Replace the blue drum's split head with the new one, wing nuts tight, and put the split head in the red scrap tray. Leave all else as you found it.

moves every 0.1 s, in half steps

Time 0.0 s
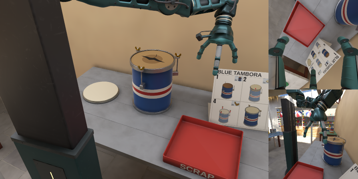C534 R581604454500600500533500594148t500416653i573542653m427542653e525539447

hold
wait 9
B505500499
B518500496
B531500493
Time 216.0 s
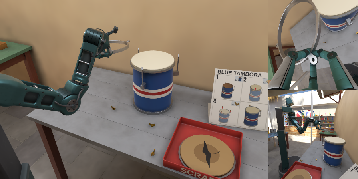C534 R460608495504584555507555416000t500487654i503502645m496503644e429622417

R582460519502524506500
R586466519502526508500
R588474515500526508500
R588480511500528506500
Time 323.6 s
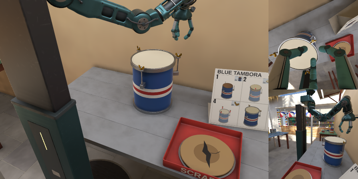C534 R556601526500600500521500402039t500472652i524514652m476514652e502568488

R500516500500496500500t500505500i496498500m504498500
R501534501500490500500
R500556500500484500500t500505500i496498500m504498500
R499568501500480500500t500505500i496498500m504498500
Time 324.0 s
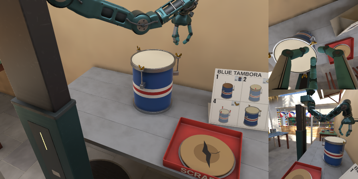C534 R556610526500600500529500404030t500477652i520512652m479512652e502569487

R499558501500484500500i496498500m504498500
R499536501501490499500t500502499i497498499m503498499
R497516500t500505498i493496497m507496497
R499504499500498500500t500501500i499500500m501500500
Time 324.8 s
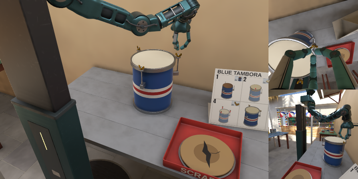C534 R556617527500600500536500407015t500484651i513508650m487508650e501571487

hold
hold
R497510503500488500500
R496520507500476500500
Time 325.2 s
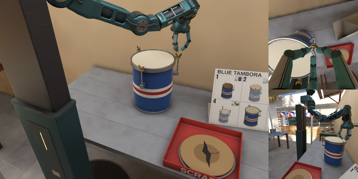C534 R555618527500600500542500409021t500481653i517510652m484509652e501570487

R494532511501472501500
R496538510500476500500t500501500
R496532504500486500500t500504498i496498498m504498498
R499520501t500501500i499500500m500500501
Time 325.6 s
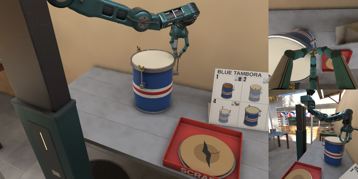C534 R554625529500600500554500416018t500483652i515509651m485509651e503567489

R501508499m500500501
hold
hold
hold
R500502500500512500500t500503500i498499501m503498500
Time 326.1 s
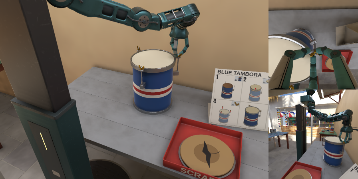C534 R555626528500600500554500416020t500482652i516509652m484509653e503566489

R501500499500526500500t500503499i497498499m504497498
R503500500500532500500t500511495i486492493m515491492
R503500500500532500500t500502499i496498498m504498498
R501500501500532500500t500508497i489494494m512493494
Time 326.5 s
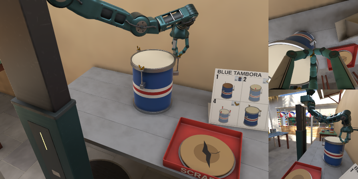C534 R555626528500600500538500407009t500489650i511506650m488507651e500572488

R501500501500532500500t500511494i483490489m520489487
R500502503500530500500t500511494
R500502503500530500500t500491504i503502502m498501501
R500502503500532500500t500486507i503502503m497502502
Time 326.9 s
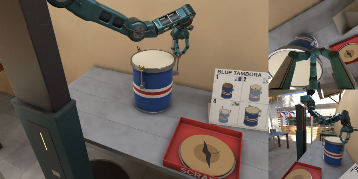C534 R556626528500600500515500401002t500497646i510506650m490506651e497577487

R500502503500532500500t500485507i504502503m496502502
R501504501500532500500t500496502
R503504500500532500500t500501500i503502502
R501504499500532500500t500503499
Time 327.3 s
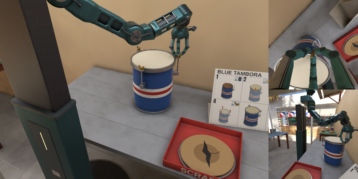C534 R556625529500600501492501400016t500483653i512507652m485509653e494581486

R501502499500532500500m502499500
R501502499499532501500
R501502499497532500500m503498499
R501502499499532499500
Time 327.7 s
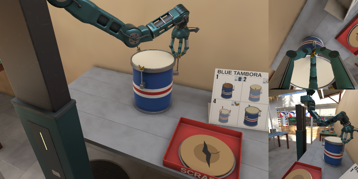C534 R557626529500600500466500406016t500485652i513508653m485509654e492584487

R501502499500532500500m504498498
R501502499500532500500i501501500
R501502499500532500500m504498498
R501502499500532500500
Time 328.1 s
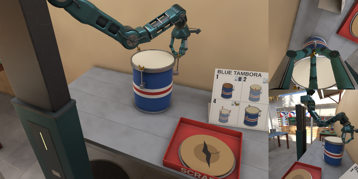C534 R557626528500600500447500415015t500485652i514508653m485508653e490586487

R500500497500532500500m504497498
R500500497500532500500m505497498
R501502499500528500500
R500500497499518499500i500500499m505497498
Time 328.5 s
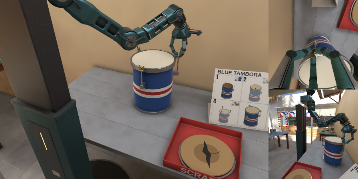C534 R557626528500600501427500432015t500485652i514508653m486508653e488588488

Ri500500499
Ri499500500m506497498
R500500500500500500500
Rt500497500i502501501m503498498
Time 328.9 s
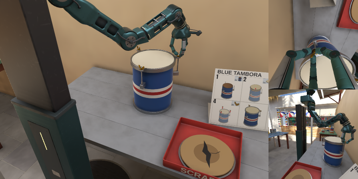C534 R557626528500600500425500434015t500485652i514508652m486508653e487588488

R500500500500492500500i503502500
R501500501500484500500m502499497
R501500501500482500500t500497500i505503500m500500497
R501496501500484500500m499500498
